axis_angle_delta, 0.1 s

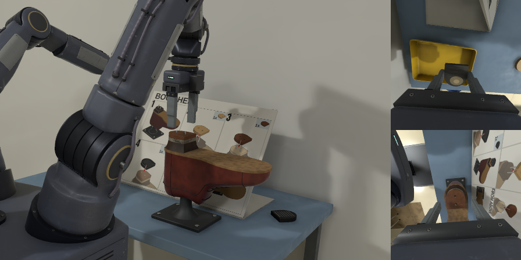R 405 -165 246, 0 0 -100, 100 -3 0, 74. L 609 217 91, -1 -1 -100, -100 3 1, 55. Base. Camera -563 -766 470, 85 49 -21, 51 -86 6

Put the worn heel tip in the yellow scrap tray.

right position: 0.0 0.0 0.0
left position: 1.5 1.5 -1.9; rotation: 0.24 -0.77 0.58 0.8; gripper: 4.1
base: 0.0 0.0 0.0
